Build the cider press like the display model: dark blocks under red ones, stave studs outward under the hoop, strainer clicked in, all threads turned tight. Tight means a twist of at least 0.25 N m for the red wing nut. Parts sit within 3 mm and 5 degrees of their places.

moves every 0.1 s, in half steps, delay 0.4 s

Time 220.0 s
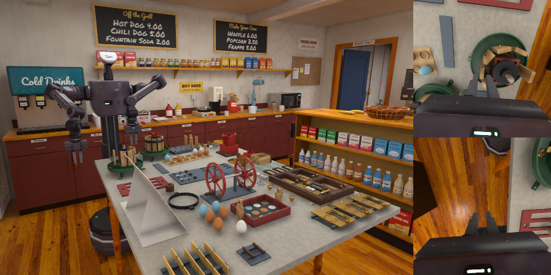C513 R314617601500600500587500549018e264515649 L374607675500600499413500450018e412503729

L500498504
hold
B499504506
B498512516
B496521528
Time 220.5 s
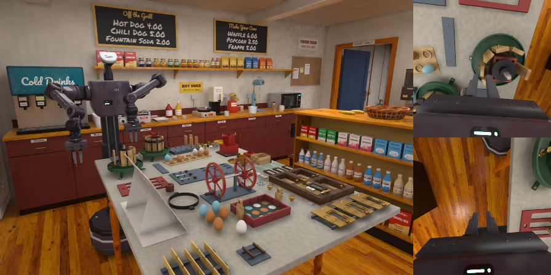C513 R314617601500600500587500549018e264515649 L374604675500600500413500450018e412500730

B494529539
B492537549
B491543557
B490548564
B488551570
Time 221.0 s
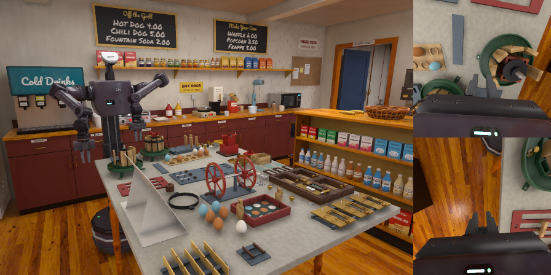C513 R328617605501600501584499554018e273515651 L384604683501600500416501445018e418500739

B487554574
B486556576
B486557576
B487555575
B488553572
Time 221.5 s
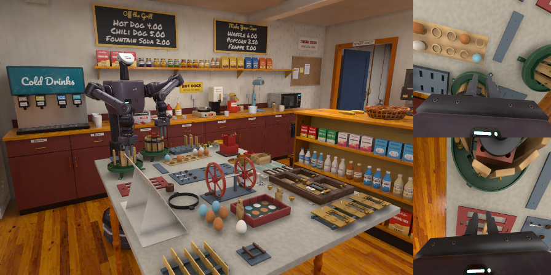C513 R385617636500600500568500573018e318515665 L420604725500600500432500427018e439500783

R496498500 B488549567
B489544561
B491538552
B494532543
B496524533
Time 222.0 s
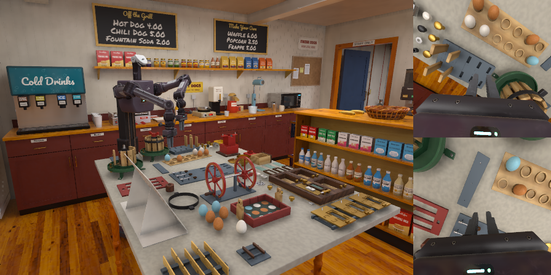C513 R440616688500600500545500589018e367515696 L449604783500600500455500411018e450500844

B497516522
B499508510
hold
hold
hold
